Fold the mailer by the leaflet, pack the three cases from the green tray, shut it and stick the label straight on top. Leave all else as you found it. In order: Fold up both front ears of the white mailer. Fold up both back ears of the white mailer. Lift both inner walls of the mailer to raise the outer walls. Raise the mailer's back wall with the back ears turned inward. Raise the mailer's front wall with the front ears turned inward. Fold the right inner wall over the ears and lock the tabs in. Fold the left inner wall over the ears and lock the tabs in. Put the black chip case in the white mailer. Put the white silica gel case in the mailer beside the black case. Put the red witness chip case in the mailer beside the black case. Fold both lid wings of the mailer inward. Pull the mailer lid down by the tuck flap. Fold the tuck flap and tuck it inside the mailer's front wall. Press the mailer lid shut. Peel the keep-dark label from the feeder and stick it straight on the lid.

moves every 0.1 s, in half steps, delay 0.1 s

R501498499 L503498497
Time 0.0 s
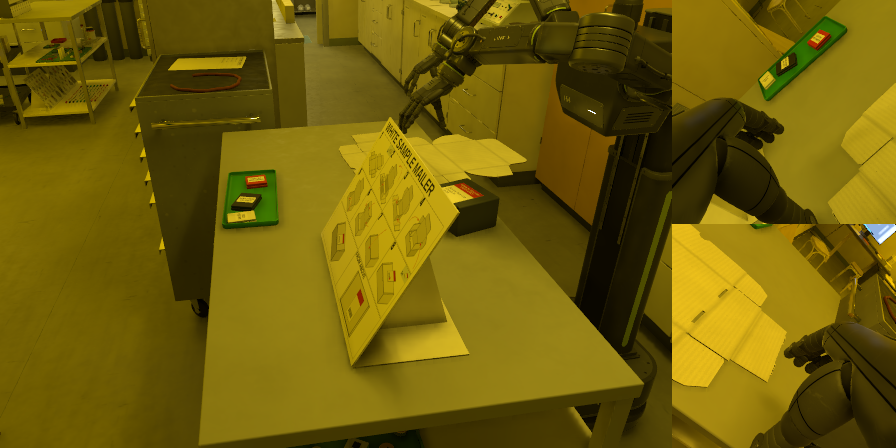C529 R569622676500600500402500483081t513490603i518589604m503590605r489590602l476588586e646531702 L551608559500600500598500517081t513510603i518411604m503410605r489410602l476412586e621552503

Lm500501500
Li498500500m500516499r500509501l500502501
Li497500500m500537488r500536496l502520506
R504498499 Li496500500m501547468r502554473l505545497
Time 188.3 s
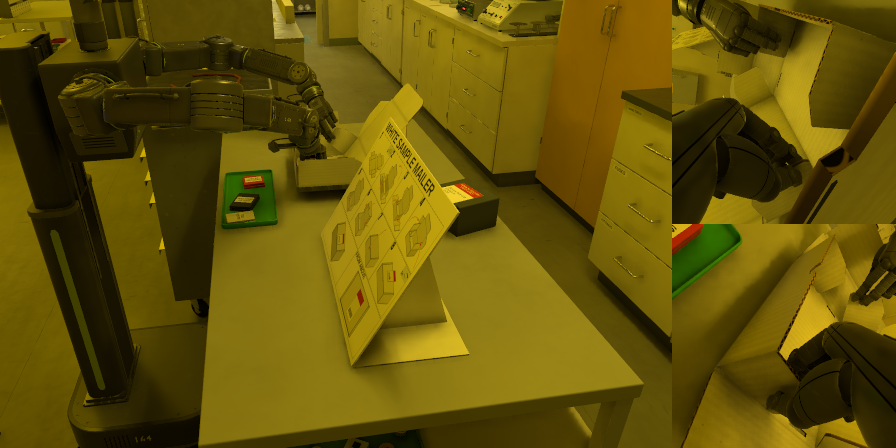C529 R485647572522597492498508600000t512534604i519543604m505543605r492536547l482535543e446574492 L494641630551586496497506600000t513465604i520456606m505456604r492466548l482466544e407590684

L475530491502502490500e484504512
L476530495500500489500e480508514
L475532496500500489500e480510514
Rm498478484 L477530499500500486500
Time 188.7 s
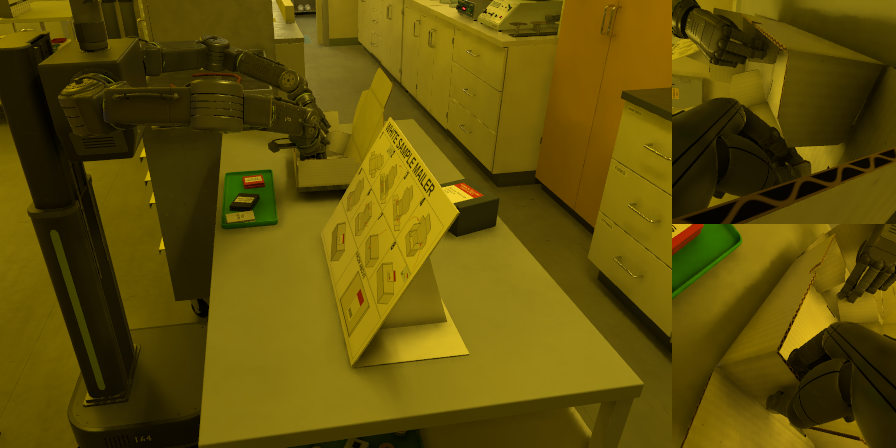C529 R485647572521597492498508600000t512534604i519543604m505543605r492536547l482535543e446574492 L491645629557582497497506600000t513465604i520456606m505456604r491465547l482465543e405591686

L480528499500500486500
L483524500500500483500i493524486m498517489r500499500
L486520497500502483500
L490514498502502487500
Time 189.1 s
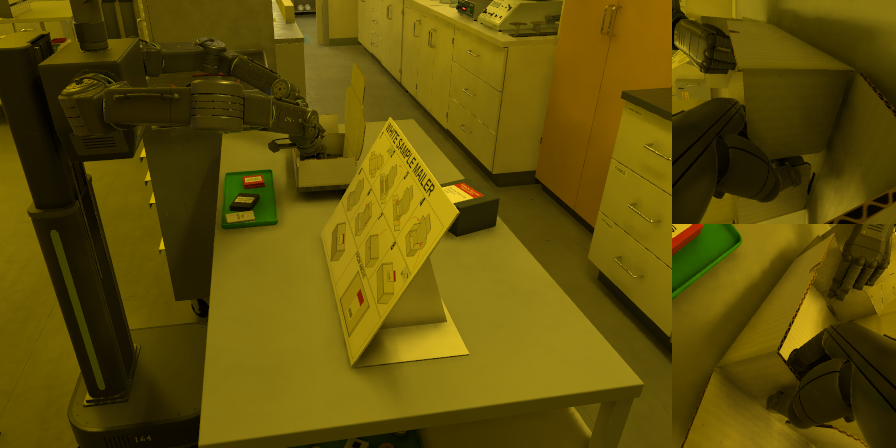C529 R485647572521597492498508600000t512534604i519543604m505543605r492536547l482535543e446574492 L488648629566575497498505600000t512465604i520456606m505456604r491464547l482465543e401593689

hold
L494506500500500500500
hold
hold
Rt505531482i498489495m499483489
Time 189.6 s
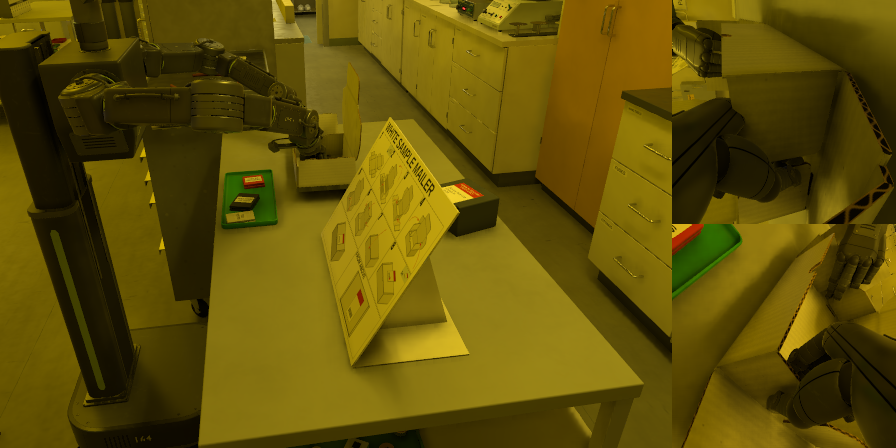C529 R485647572521597492497508600000t512534604i519543604m505543605r492536547l482535543e446574492 L488649629569572498498505600000t512465604i520456606m505456604r491464547l482465543e399594690

Rt501512496i499496499m500494497
Rt500499500i500501500m500501500
Rt500499500i500501500m500501500
Rt500499500i500502500m500502500
Rt500499500i500502500m500502500
Rt501495500i500506500m500507500r500500501l500499501 Lt508461473m498517490
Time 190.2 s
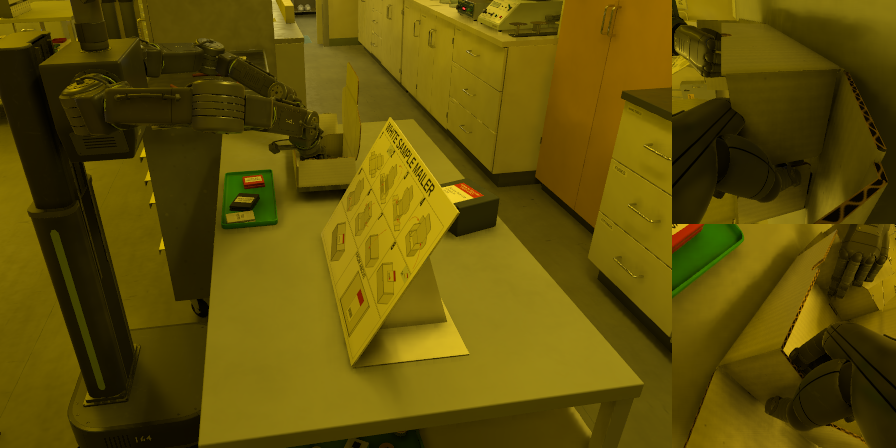C529 R485648572521597492498509600001t511531604i519545605m505545605r492536547l482535543e446575492 L488649629569573498498505600000t512465604i520456606m505456604r491464547l482465543e399594690

Rt501488500i501512500m500512500r500498503l501498504
Rt501490500r500499505l500499503
Rt500494500r500499503l501499504
Rr500500502l500499503
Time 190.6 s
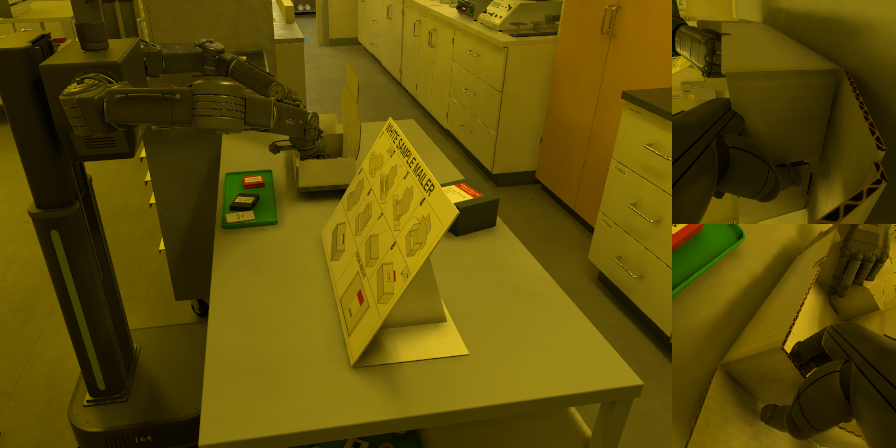C529 R485649572521597492498509600020t512522604i519555605m505556605r492534550l482534546e446575492 L488649629569573497498505600000t512465604i520456606m505456604r491464547l482465543e399594690

Rr500500502l500499503
Rr500500503l500499502
Rr500500503
Rr500500504l501500501
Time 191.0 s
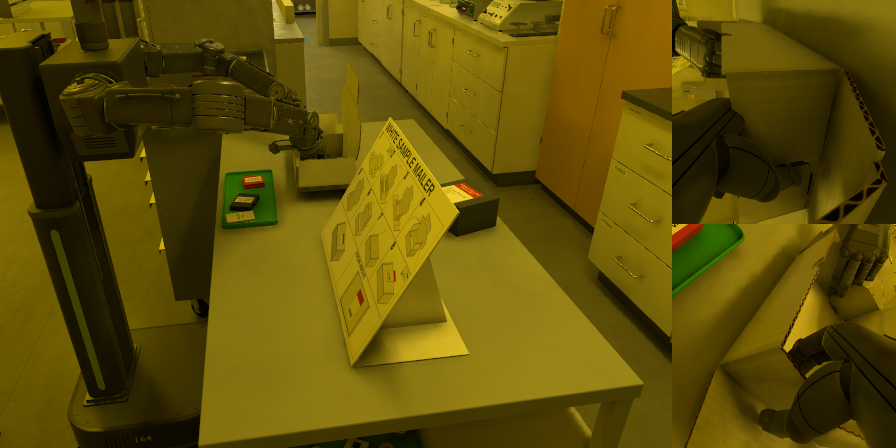C529 R485648572521597492498509600024t512520604i520557605m505558605r492534553l482533549e446575492 L488649629569573497498505600000t512465604i520456606m505456604r491464547l482465543e399594690

Rr499500504
R499500499r499500505
R499490499
R497478500r500500503 Lm498516491
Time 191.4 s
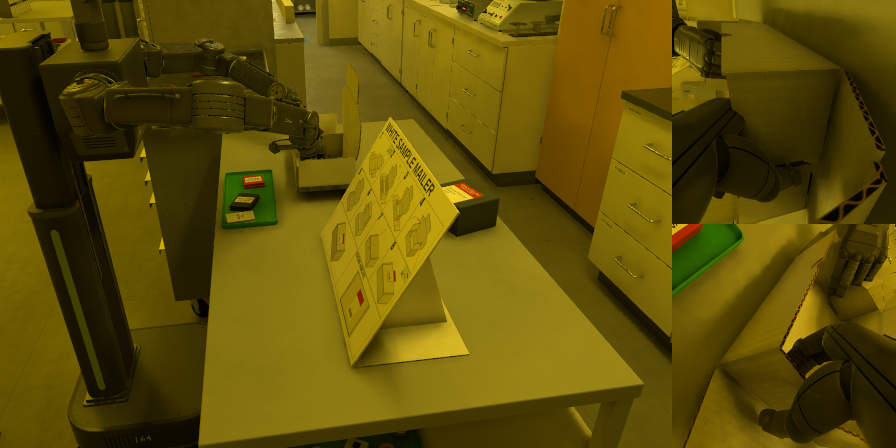C529 R485648572521597492498509600025t512520604i520557605m505558605r491534556l482533550e446575492 L488649629569573497498505600000t512465604i520456606m505456604r491464547l482465543e399594690

R497478500
Rr500500499
hold
Rr500500498
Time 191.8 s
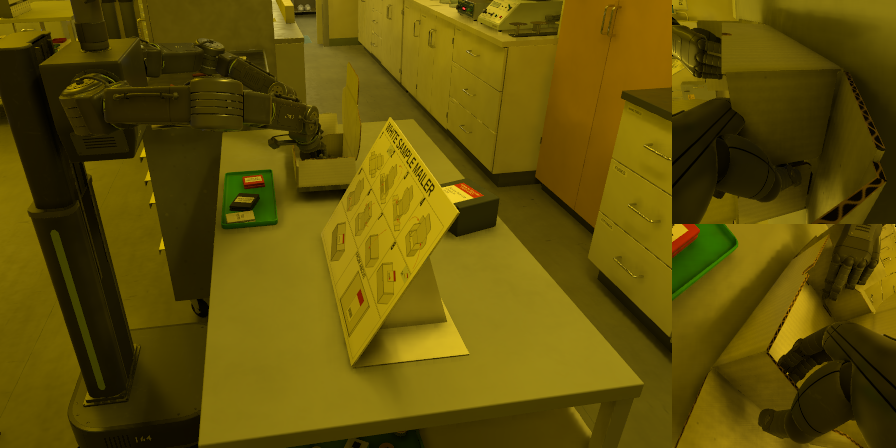C529 R485645572521597492498509600024t512520604i520557605m505558605r491534558l482533550e446573491 L488649629569572497498505600000t512465604i520456606m506456604r491464547l482465543e399594690

hold
Rr500500498
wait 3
Li493525485
hold
hold
R497466500t500494500i500507500m500506500 L494508497
R497434500t500489500i500512500m500512500e490468490 L494508497500500503500
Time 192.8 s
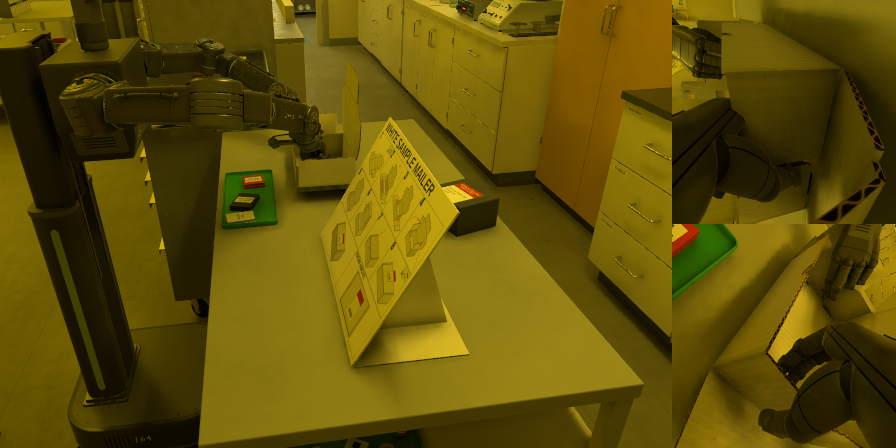C529 R485645572521597492498509600025t512520604i520557605m505558605r491534556l482533550e446573491 L488649629569573497498505600000t512465604i520456606m506456604r491464547l482465543e399594690

R497410497506504500500t500486500i500514500m500514500e485460481 L493508498501500504500
R499406493513510502500e481464474 L493508498500502506500
R499412490523518503500 L493508498500502506500
R500418486530522505500 L493508498
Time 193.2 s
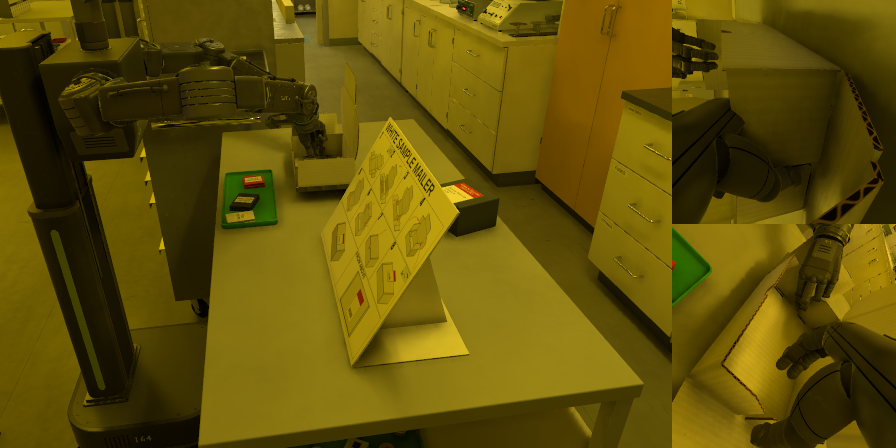C529 R485630571521598496501504600052t512507604i520572605m505572605r491534556l482533550e443567488 L488649629567574497498505600000t512465604i520456606m506456604r491464547l482465543e399593690

R500428483534526507500
R501438475535526505500
R505454459534528501500
R509470442533530497500
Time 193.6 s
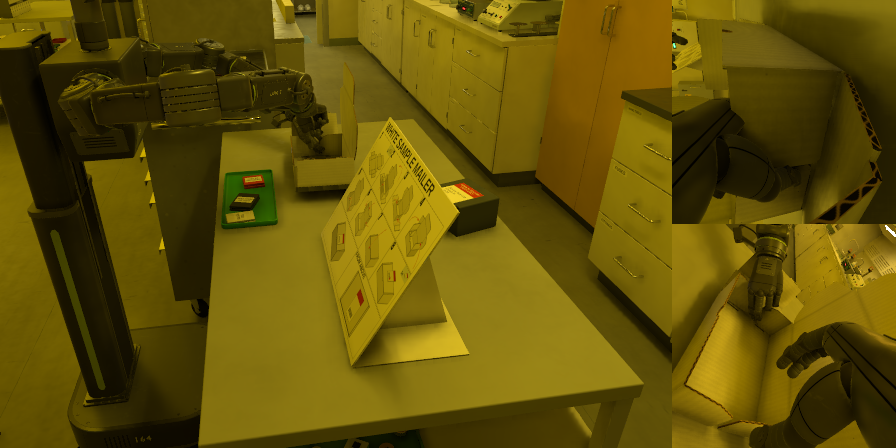C529 R485618568518598512517484597054t512506604i520572605m505573605r491534556l482533550e438566479 L487649629567574497498506600000t512465604i520456606m506456604r491464547l482465543e399594690

R512484431531530495500e444522429
R514492424531530492500e441526432
R515498420531530492500e440526439
R515508417530530494500 L496508498
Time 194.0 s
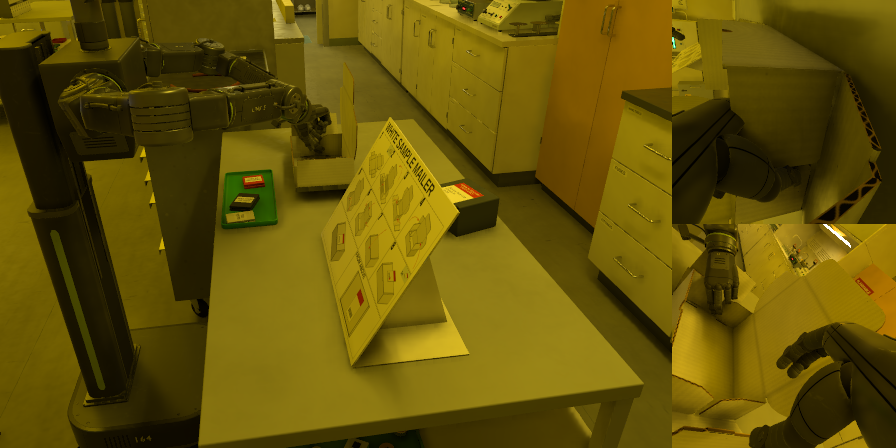C529 R488614557525593527533465588054t512506604i520572605m505573605r491534556l482533550e428570466 L487649629567574497498506600000t512465604i520456606m506456604r491464547l482465543e399594690

R512536417523522495500
R509568425516514496500
R504594446511506495500
R501608469510500493500
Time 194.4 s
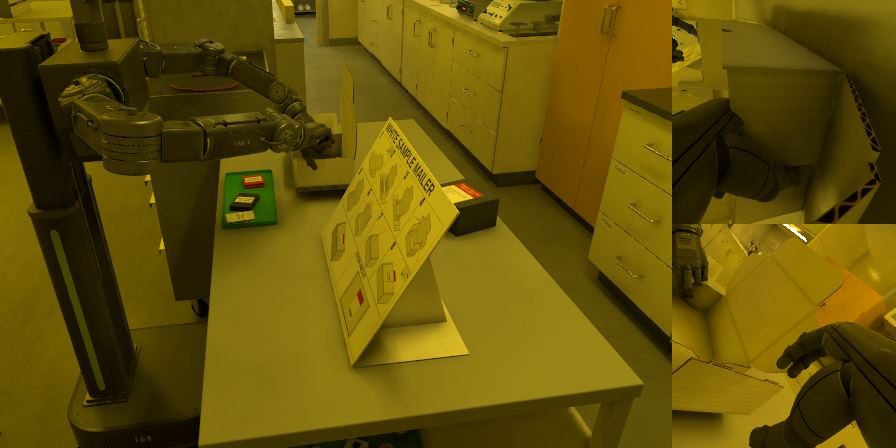C529 R491622543532588536542453577054t512506604i520572605m505573605r491534556l482533550e418578457 L487649629567575497498506600000t512465604i520456606m506456604r491464547l482465543e399594690

R498614486512498492500
R497610494512500492500
R496578496
hold
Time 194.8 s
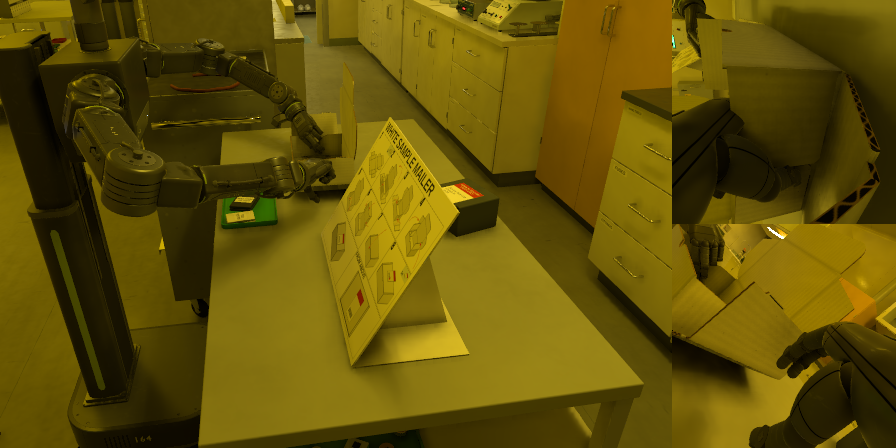C529 R491641540535583543540446574054t512506604i520572605m505573605r491534556l482533550e415594456 L487649629567575497498505600000t512465604i520456606m506456604r491464547l482465543e399594690

R497512500501500499500
hold
Lt509462473i493525484m498516491
hold
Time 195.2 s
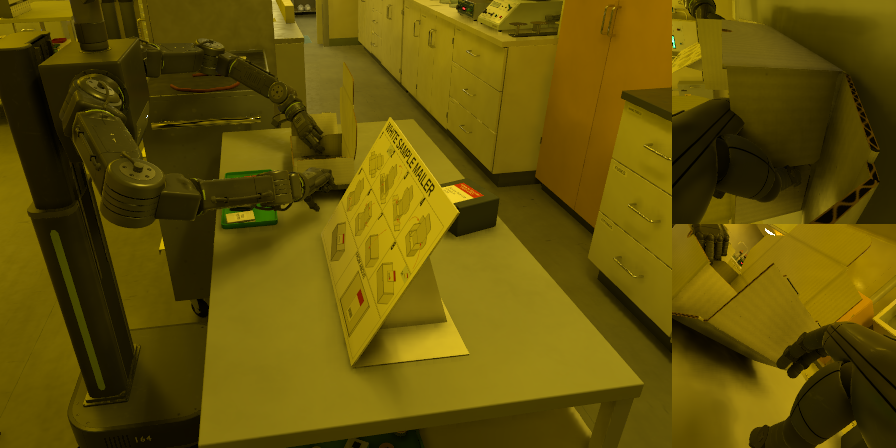C529 R491644540536583543540444573054t512506604i520572605m505573605r491534556l482533550e414600456 L487649629567575497498506600000t512465604i520456606m506456604r491464547l482465543e399594690

hold
hold
R499498501 Lm499515492
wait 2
R490496539512498492500
R484496576522496485500
R477496601530496480500
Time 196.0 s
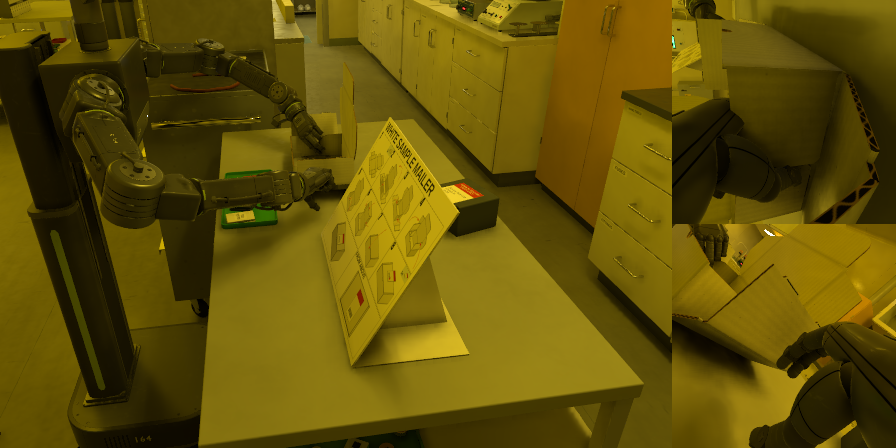C529 R491643542537582545539443572054t512506604i520572605m505573605r491534556l482533550e414601457 L487649629567575497498505600000t513465604i520456606m505456604r491464547l482465543e399594690

R479492600530496480500
R484478582523492487500
R487468562509486495500i501499501
R493464548496476501500
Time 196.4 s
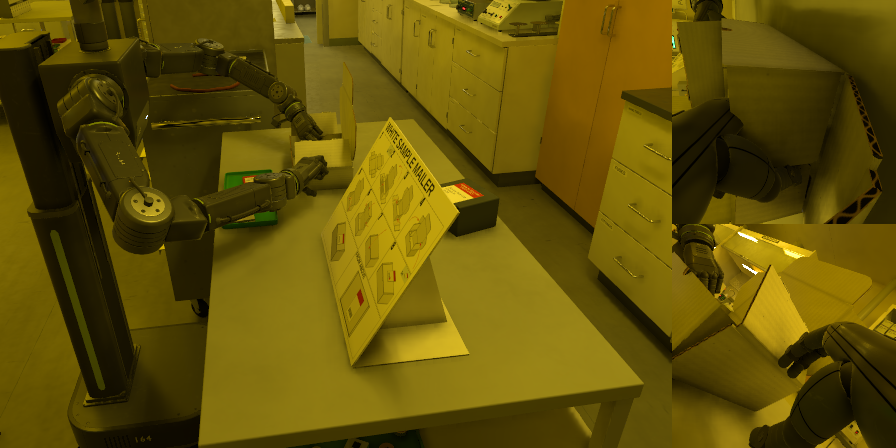C529 R487641558543568559530428562055t512506604i519574605m505573605r491534556l482533550e413618464 L487649629567574497498505600000t513465604i520456606m505456605r491464547l482465543e399594690

R493466539489470505500
R495474538483466508500i501500500
R495480538480466508500e554454526
R495486532479472506500
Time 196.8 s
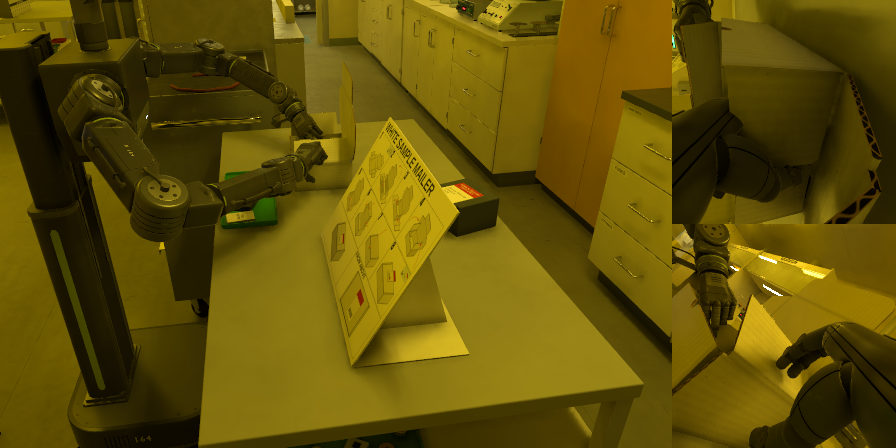C529 R486636567532572562520431569055t512505604i520573606m505573605r491534556l482533550e422611466 L487649629567575497498505600000t513465604i520456606m505456605r491464547l482465543e399594690

R495492527479478506500
R495496524480482505500
R495498524480482505500i500501500
R495502527474480505500
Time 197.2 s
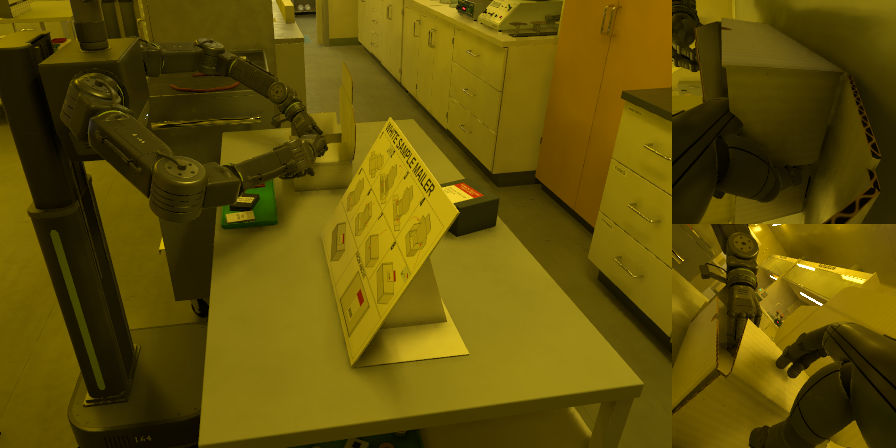C529 R485634572520580556511441580055t512505604i520573605m505573605r491534556l482533550e430604471 L487649629567575497498505600000t513465604i520456606m505456605r491464547l482465543e399594690

R495504530469480505500
R497504523474486502500
hold
hold
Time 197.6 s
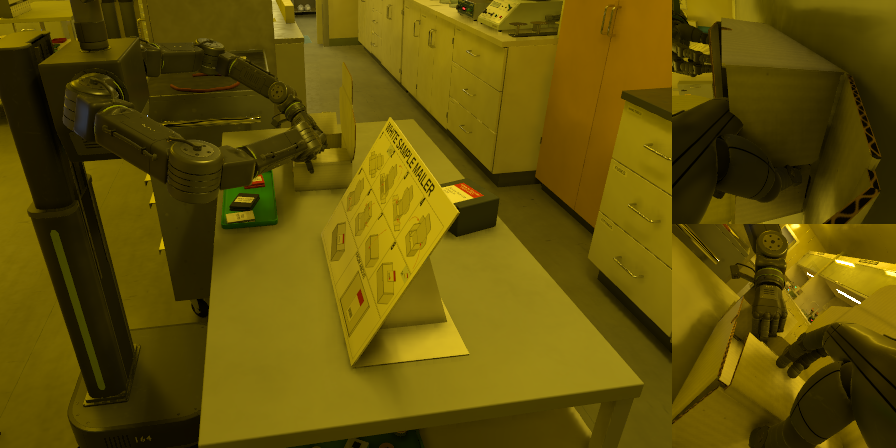C529 R484635576512589545503455589055t512505604i520574605m505573605r491534556l482533550e436598477 L487649629567575497498506600000t513465604i520456606m505456605r491464547l482465543e399594690

Rt501501500i500499500
hold
Rt500503500i500498500m500498500
R496500504500494500500t500501500i500495500m500495500
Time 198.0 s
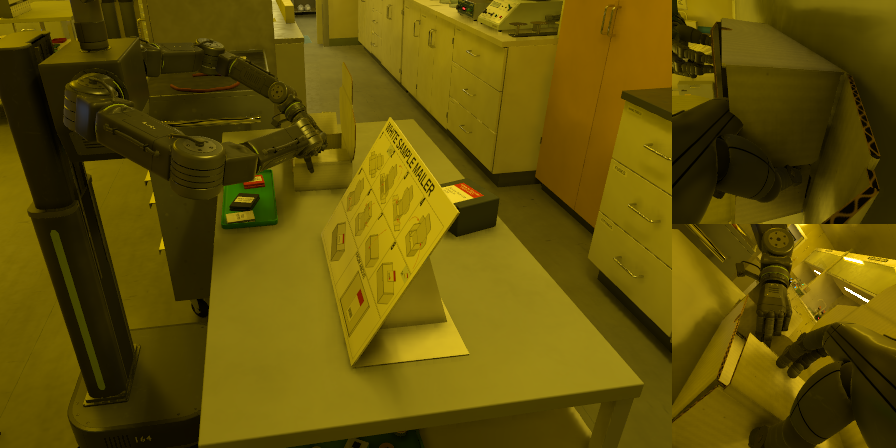C529 R484635576511589543502456590055t513505604i520573605m505573605r491534556l482533550e437598477 L487649629567575497498506600000t513465604i520456606m505456605r491464547l482465543e399594690

R493500507500490500500 Lt508462474i492526484m499514492
R493502507497486500500i500495500m500495500
R493502504496484501500i500495500m500495500
R494502503494484500500i500495500m500495500
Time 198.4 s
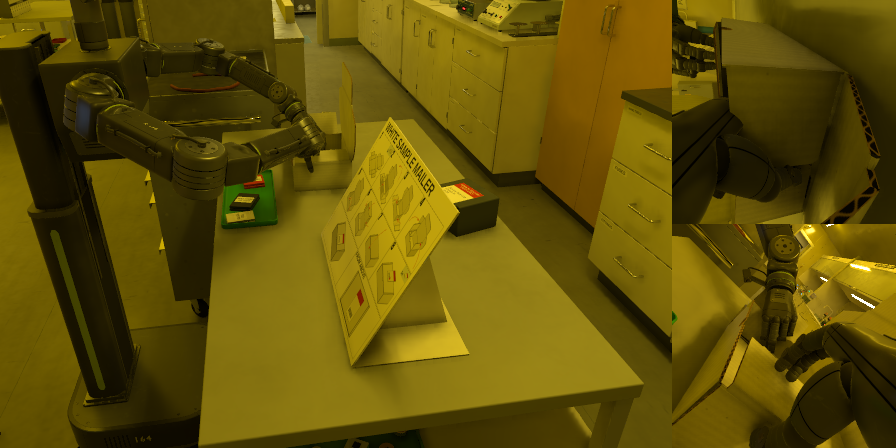C529 R483635577509590543497457590050t512505604i520569605m505568605r491534556l482533550e437598478 L487649629567575497498506600000t513465604i520456606m506456605r491464547l482465543e399594690

R496502501494486500500i500495500m500495500 Lm498515491
R497504500494492500500i500495500m500495500
R497504500494498500500i500495500m500495500
R499504501494500500500i500494500m500495500
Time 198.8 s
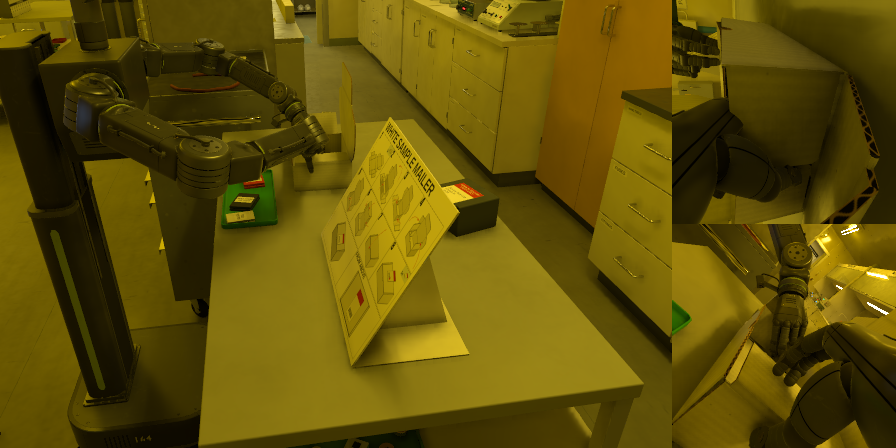C529 R482636577505591540490460591045t512505604i520563606m505562605r491534556l482533550e439599481 L487649629567575497498506600000t513465604i520456606m505456604r491464547l482465543e399594690

R499504501494500500500i500494500m501500500
R500506500494500500500t501509500i499497499m500497499 Lm499515492
R500506500494500500500t501511500m500497499r500500499l500500499
R499506499494500500500t501511500i499497499m500496499r500500498
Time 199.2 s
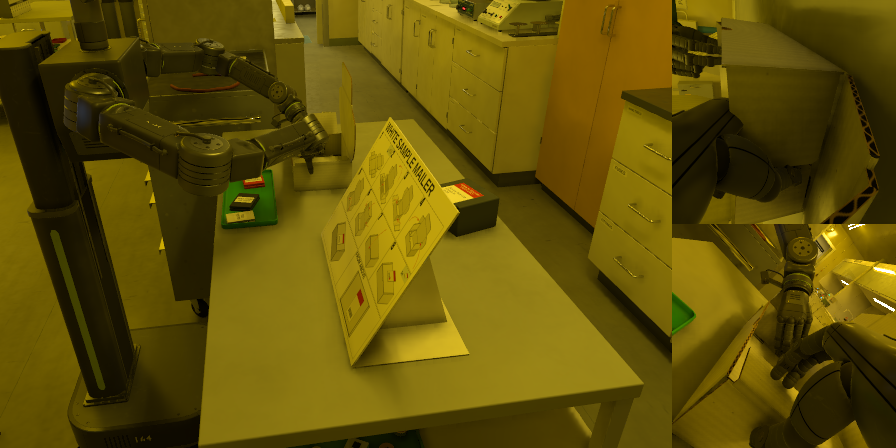C529 R482637577506593537490463593039t512508604i520559605m505559605r491534556l482533550e439598481 L487649629567575497498506600000t513465604i520456606m505456605r491464547l482465543e399594690

R499506499494502500500i500495499m500496499 Lm500514493
R499508501494502500500l500500499
R499508501494500500500r500501499
R499506501496500498500i500498500
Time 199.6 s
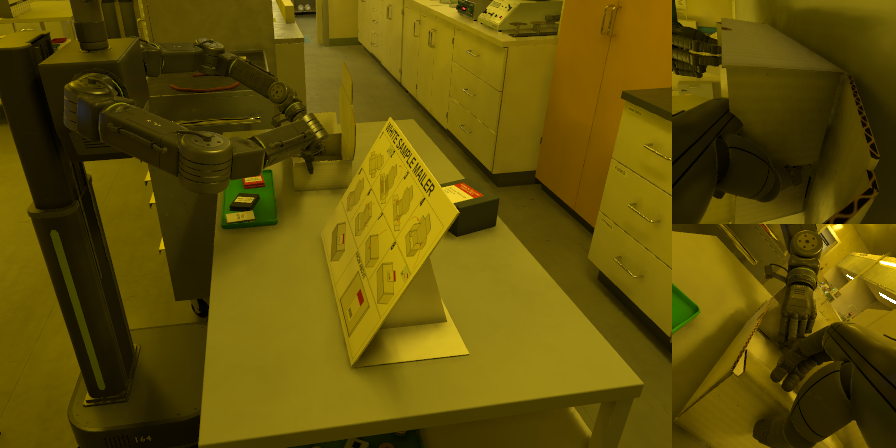C529 R482638576506594534491467594032t512512604i520556605m505556604r491534554l482533548e440597481 L487649629567575497498506600000t513465604i520456606m503456605r491464547l482465543e399594690

hold
Ri500499500
Rt500508499i500496500m500496500
hold
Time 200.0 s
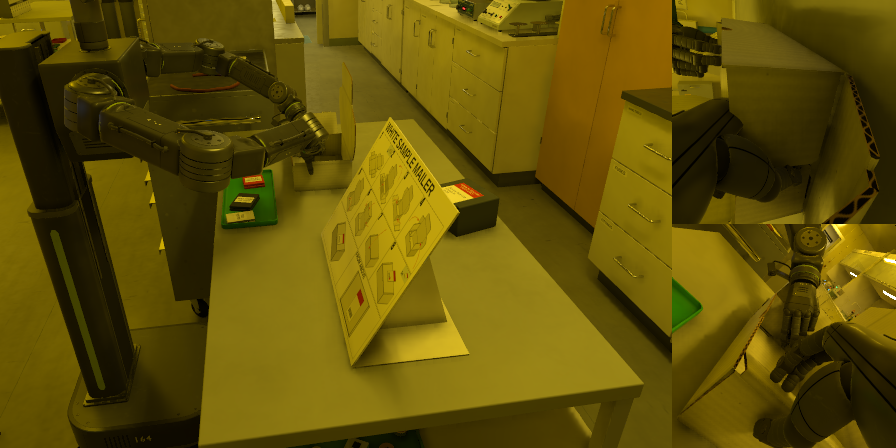C529 R482638576507594532491468594031t512512604i520556605m505556604r491534553l482533548e440596482 L487649629567575497498506600000t513465604i520456606m503456605r491464547l482465543e399594690

Lt507463475m501513493
hold
R500506500503500500500
R499510496r500500499
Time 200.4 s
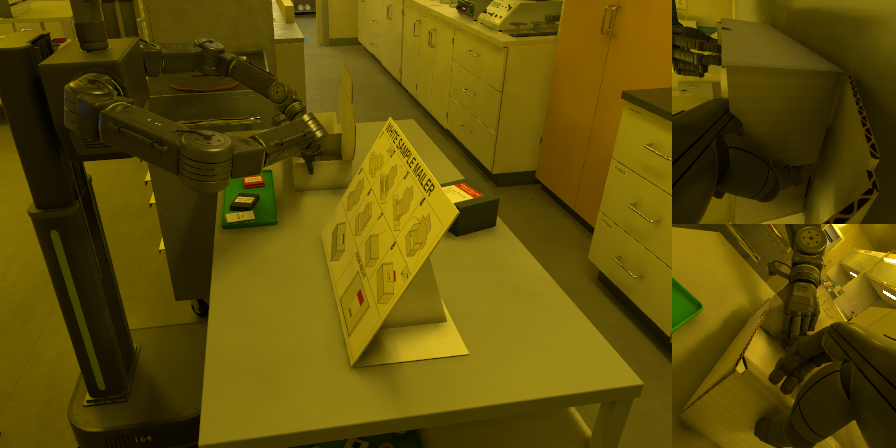C529 R482638576507594532491468594028t512513604i520554605m505553605r491534553l482533548e440596482 L487649629567575497498506600000t513465604i520456606m504456605r491464547l482465543e399594690

R500514494507500502500l501501499
R500516497510500502500
R500518497511498500500r500500499 Lm500514492
R499518499511498500500t501507500i499495499m500496500l500500499e493522498
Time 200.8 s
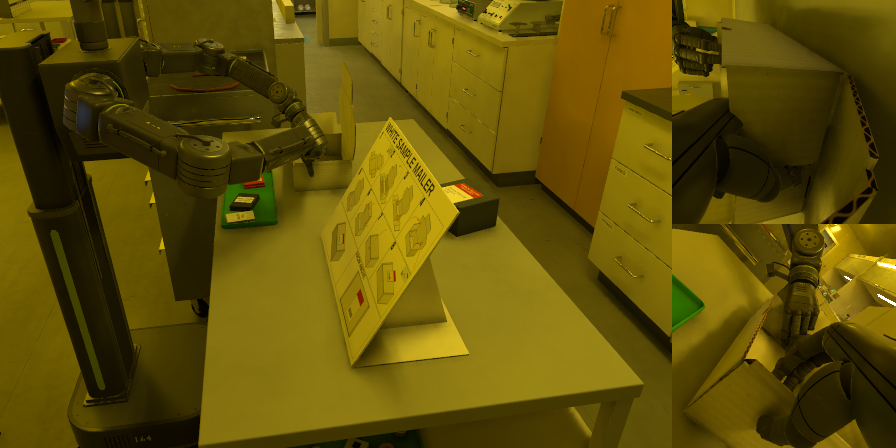C529 R482640575506593536491464593025t512516604i520553605m505553604r491534553l482534547e439599481 L487649629567575497498506600000t513465604i520456606m504456605r491464547l482465543e399594690

R499520499511498500500r500500499e493520498
R500518500511500500500t501508499m500496499r500500499
R499514501508500500500t501509499r500501498l500500499 Lm499515491
R499512501l500501498
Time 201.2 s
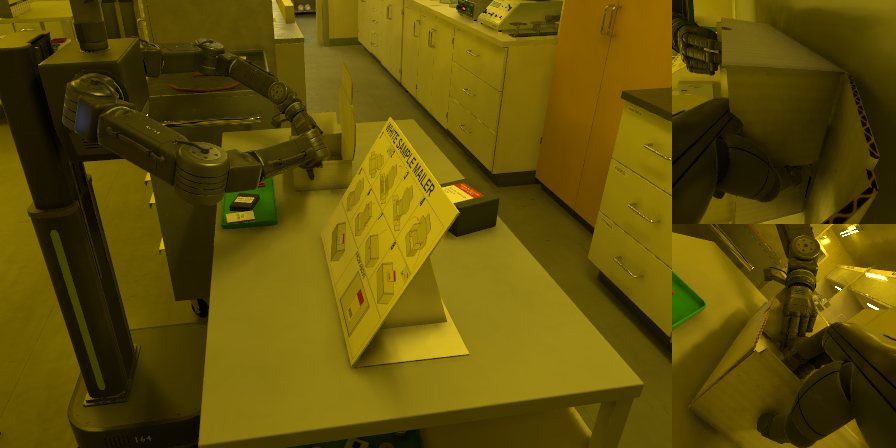C529 R483642575506590542490458590020t512517604i519550605m506550604r491535551l482534546e438602480 L487649629567574497498506600000t513465604i520456606m505456605r491464547l482465543e399594690

Rr500500498
hold
Lm500514492
hold
Rr500499501
Rl501499501
Rr500499502l501499502
